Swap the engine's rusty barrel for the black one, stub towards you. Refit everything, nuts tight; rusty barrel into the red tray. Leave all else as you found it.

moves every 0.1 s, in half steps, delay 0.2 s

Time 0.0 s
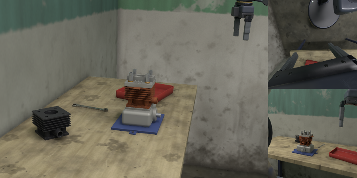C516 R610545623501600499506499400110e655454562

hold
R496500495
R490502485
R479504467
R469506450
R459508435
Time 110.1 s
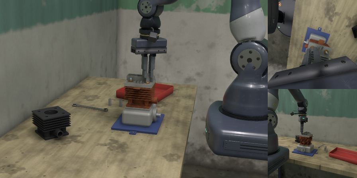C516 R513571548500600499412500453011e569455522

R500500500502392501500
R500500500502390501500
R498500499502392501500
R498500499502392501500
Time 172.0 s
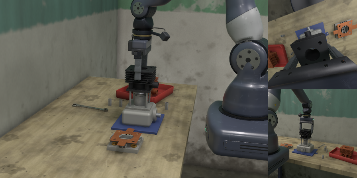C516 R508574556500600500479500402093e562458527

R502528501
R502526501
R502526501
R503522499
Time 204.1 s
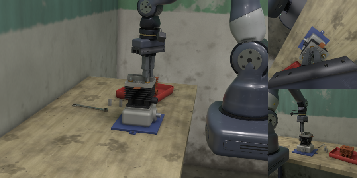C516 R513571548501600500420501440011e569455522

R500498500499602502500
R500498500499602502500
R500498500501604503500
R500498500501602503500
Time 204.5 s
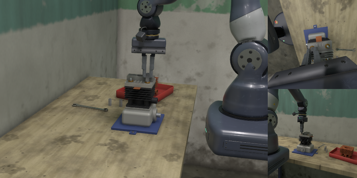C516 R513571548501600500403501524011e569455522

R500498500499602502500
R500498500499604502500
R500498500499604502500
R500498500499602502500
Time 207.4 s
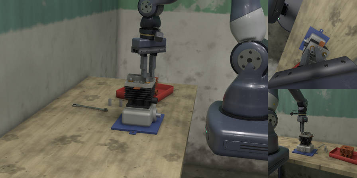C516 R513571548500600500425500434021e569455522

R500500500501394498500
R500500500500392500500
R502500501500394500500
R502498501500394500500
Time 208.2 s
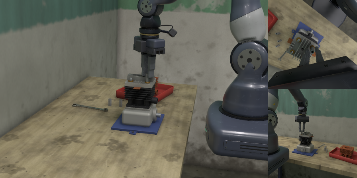C516 R513570548500600500569499427021e569455522

R500500500501394498500
R500500500502400501500
R500500500500438500500
R502498501500478500500
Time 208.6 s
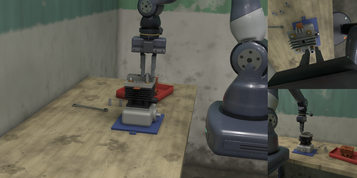C516 R513571548500600500600500499021e569455522

hold
R502500501500500500479
hold
hold
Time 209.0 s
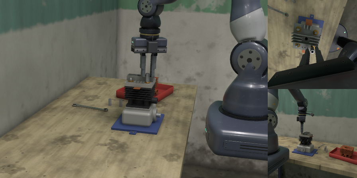C516 R513570548500600500596500527021e570455522

hold
R500498500500508500500
R500498500500546500500
R500498500500584500500
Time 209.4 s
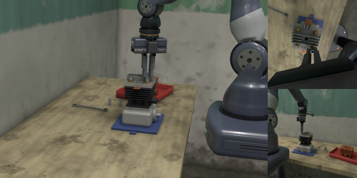C516 R513571548500600500597500526011e569455522

R500498500499600502500
R500498500499606502500
R500498500499606502500
R500498500499604502500
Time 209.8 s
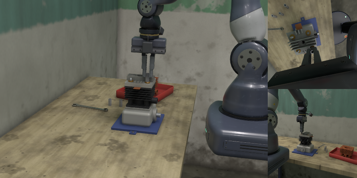C516 R513571548500600500597500475011e569455522

R500498500499604502500
R500498500499606502500
R500498500499606502500
R500498500499604502500
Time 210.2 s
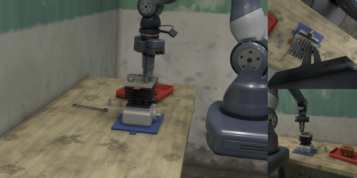C516 R513571548500600500550500413011e569455522

R500498500499604502500
R500498500499606502500
R500498500499604502500
R500498500499606502500
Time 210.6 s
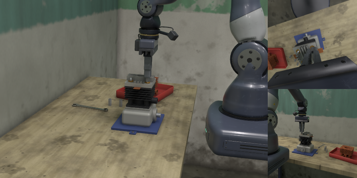C516 R513571548501600500472501404011e569455522

R500498500499606502500
R500498500501606503500
R500498500501606503500
R500498500499604502500
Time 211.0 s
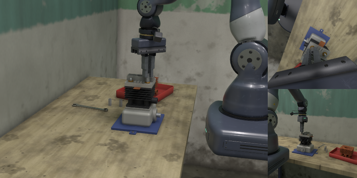C516 R513571548501600500412501453011e569455522

R500498500499604502500
R500500500499604502500
R500498500499606502500
R502498501499606502500
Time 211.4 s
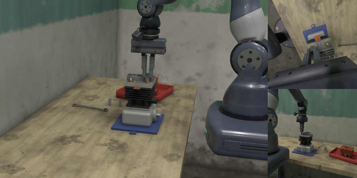C516 R513571548501600500408501539011e569455522

R502498501501606503500
R502498501501604503500
R500498500499604502500
R500498500499598502500
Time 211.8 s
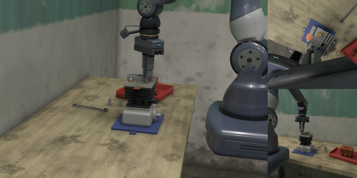C516 R513571548501600500455500589011e569455522

R500498500499568502500
R500498500499532502510
R500498500499510502500
hold
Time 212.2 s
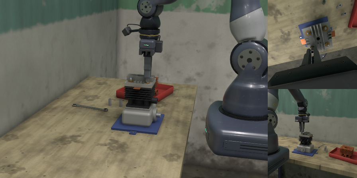C516 R513571548501600500521500598011e569455522

R502500501500500500500
hold
hold
R501500498500456500500
R501500498502410501500
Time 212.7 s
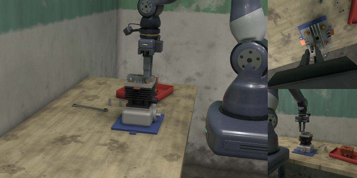C516 R513571548500600500525500597021e569455522

R502500501502394501500
R502500501501394498500
R500500500501394498500
R500500500500392500500
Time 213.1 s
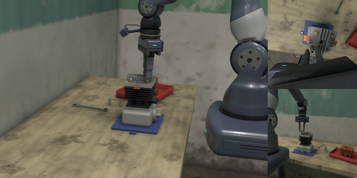C516 R513571548500600500464500593021e570455522

R502498501500392500500
R502498501500394500500
R500500500500394500500
R500500500500394500500
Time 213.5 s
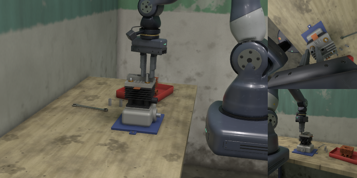C516 R513571548500600500408500538021e569455522

R500500500500394500500
R502500501503394499500
R502500501503394499500
R500498500500392500500
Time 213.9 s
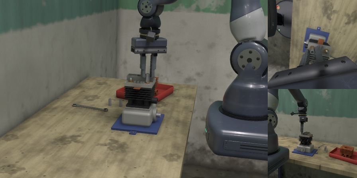C516 R513571548500600500413500451021e569455522

R500498500500394500500
R502500501500394500500
R502500501501394498500
R500500500501392498500
